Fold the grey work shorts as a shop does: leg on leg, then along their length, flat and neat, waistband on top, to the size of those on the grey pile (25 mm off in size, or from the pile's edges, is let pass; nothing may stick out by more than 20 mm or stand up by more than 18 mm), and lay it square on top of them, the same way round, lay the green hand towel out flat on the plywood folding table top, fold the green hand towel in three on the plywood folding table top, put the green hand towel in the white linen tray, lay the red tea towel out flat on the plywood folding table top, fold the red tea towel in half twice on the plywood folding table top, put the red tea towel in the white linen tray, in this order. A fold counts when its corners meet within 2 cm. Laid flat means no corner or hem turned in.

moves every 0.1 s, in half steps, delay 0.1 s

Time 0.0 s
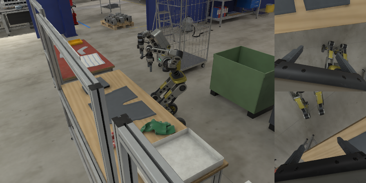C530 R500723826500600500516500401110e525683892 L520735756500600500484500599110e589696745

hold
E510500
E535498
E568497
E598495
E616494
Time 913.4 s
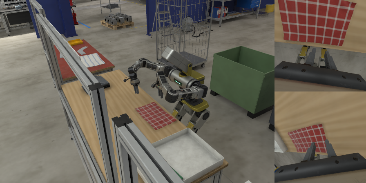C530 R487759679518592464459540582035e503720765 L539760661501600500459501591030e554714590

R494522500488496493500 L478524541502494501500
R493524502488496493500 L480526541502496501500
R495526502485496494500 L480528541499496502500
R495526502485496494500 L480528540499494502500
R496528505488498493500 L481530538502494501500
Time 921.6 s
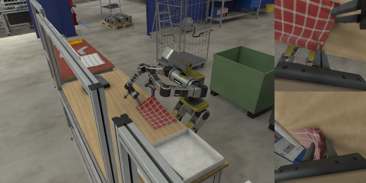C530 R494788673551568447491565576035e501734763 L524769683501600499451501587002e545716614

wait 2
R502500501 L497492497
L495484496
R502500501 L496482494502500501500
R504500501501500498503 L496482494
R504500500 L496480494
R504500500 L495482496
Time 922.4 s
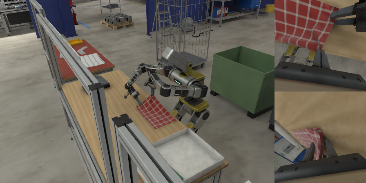C530 R494788673551568447491565576038e502734763 L523765681500600500451500587002e546715613

L497490497
hold
hold
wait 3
R504496500501502496497
R509494499504504491500
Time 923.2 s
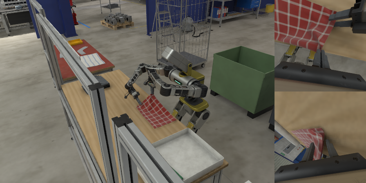C530 R495788673551568448492565576038e502734763 L522763681500600500451500587002e546714613

R511494500505504487500
R511494500505504487494
R509496499504504489500
R508496501504502491480
R508498501502500494500
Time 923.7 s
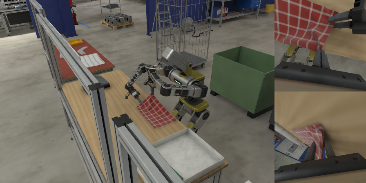C530 R497786673556564448502562579015e501734763 L522763681500600500451500587002e546714613

R506498500
R504500501
hold
hold
hold
R500500500501502498497
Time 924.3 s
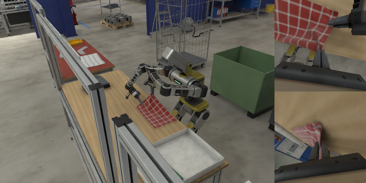C530 R499786674558564449503561579009e502734763 L522763681500600500451500587002e546714613

hold
hold
R500500500500500500504
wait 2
R498500499
R494502498
R493502495
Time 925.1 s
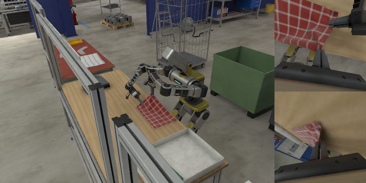C530 R498786674558563449504561579005e502734763 L522763681500600500451500587002e546714613

R493502497
R493502497
R493502497
R493502497
R492502499
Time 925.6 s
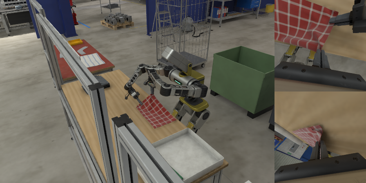C530 R496787673558563449504561579005e501734761 L522763681500600500451500587002e546714613

R493502497
R494500498
R496500499
R496500499
hold
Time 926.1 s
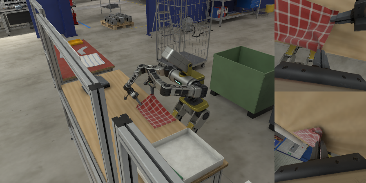C530 R495787672558563449504561579005e500735760 L522763681500600500451500587002e546714613

hold
hold
R500502500502498501495
hold
hold
hold
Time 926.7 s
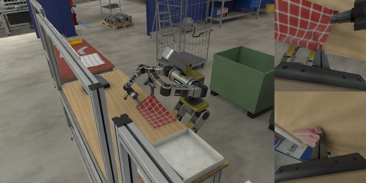C530 R494787672558564450503560580003e500735759 L522763681500600500451500587002e546714613

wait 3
R500490496504496512500 L502498501500502500500
R499480491508494523500 L506498500
R500476489510494525500 L509496499
R501478487508494523500 L509496499
R501478486507492522500 L510498497500502500500
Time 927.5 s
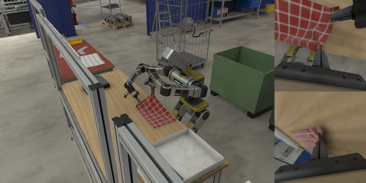C530 R494784671552572454494557582003e499731759 L523763681500600500452500588002e546714612

R503478486508492523500e492474488 L510498497
R505478487509494521500e493470484 L510496497
R505478487507494520500e493474484 L510496495
R505480487508494518500e493480484 L509498493
R505478487506494517500e494482487 L509496493500502500500
